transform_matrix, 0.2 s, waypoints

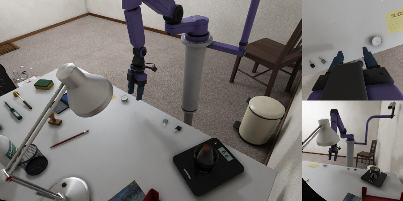R 409 -94 89, 30 -1 -96, -20 -98 -5, 62. Camera 876 444 674, -55 -51 -67, -64 77 -6
matrix: 0.933 -0.204 0.296 0.409 -0.211 -0.977 -0.010 -0.094 0.291 -0.054 -0.955 0.089; gripper: 0.062

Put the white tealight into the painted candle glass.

matrix: 0.911 -0.324 0.256 0.404 -0.321 -0.946 -0.054 -0.143 0.259 -0.033 -0.965 0.090
